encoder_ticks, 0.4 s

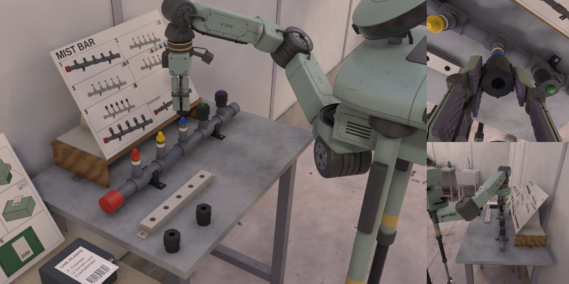R joints 45 112 -64 97 -63 112 -148, 663 63 185, 0 0 -100, 50 -87 0, 35. Torso joints 577. Base. Camera -69 1019 798, 47 -71 -53, -83 -55 0
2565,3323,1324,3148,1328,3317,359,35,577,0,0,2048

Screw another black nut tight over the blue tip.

2571,3309,1318,3165,1320,3306,363,25,577,0,0,2048
